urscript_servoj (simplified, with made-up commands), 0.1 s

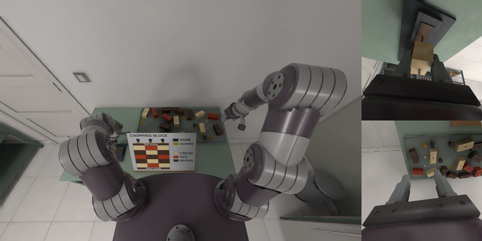R joints 16 15 15 116 21 20 -43, 447 -266 355, 29 5 -96, -16 99 0, 56. L joints 27 34 73 44 126 -33 -59, 392 467 128, -9 44 -89, -98 -19 0, 44. Torso joints 894. Base. Head 0 54. Camera 17 1 940, 58 0 -81, 0 -100 0
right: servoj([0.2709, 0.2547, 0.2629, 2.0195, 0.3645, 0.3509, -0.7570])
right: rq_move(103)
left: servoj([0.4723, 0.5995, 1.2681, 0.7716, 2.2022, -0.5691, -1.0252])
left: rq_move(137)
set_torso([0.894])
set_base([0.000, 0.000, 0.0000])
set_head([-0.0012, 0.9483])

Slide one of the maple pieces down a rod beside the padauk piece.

right: servoj([0.2714, 0.2533, 0.2635, 2.0209, 0.3645, 0.3506, -0.7574])
right: rq_move(105)
left: servoj([0.4863, 0.5765, 1.3260, 0.7786, 2.0936, -0.4876, -1.0443])
left: rq_move(164)
set_base([0.000, 0.000, 0.0005])
set_head([0.0007, 0.9485])
